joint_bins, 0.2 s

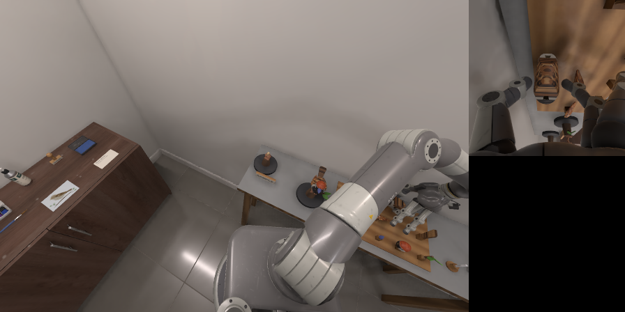R joints 40 72 -50 69 34 92 81, 363 -565 918, 12 23 -97, -91 42 -1, 58, tips 0 -41 176, 30 125 157, 0 40 178, -30 124 157. Torso joints 861. Base. Camera 12 161 1719, 57 4 -82, 7 -100 0

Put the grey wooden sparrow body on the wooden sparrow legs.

128 128 128 128 128 128 128 97 128 128 128 128 128 128 128 128 128 128 128 128 128 128 128 128
